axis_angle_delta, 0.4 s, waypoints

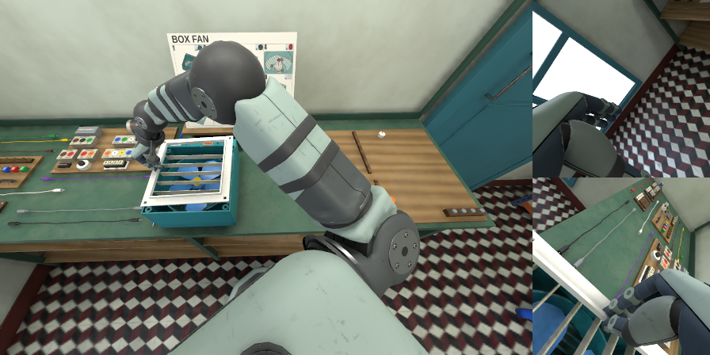R 583 33 176, -7 -8 -99, 63 77 -11, 0, tips 12 33 104, 21 42 105, 5 43 104, -8 36 47. L 141 590 168, 0 0 -100, -63 -78 0, 81, tips 13 10 103, 18 -89 104, 3 -89 105, -11 -90 102. Base. Head -37 57. Camera 110 -39 638, 43 -32 -84, -60 -80 0

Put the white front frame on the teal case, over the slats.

right position: -0.2 0.3 -0.3; rotation: 0.89 -0.13 -0.43 1.2; thumb: 1.0 4.7 -4.0; index: -1.0 -2.7 -1.7; middle: -0.2 -2.1 -1.5; ring: 0.0 0.0 0.0
left position: 0.0 0.0 0.0
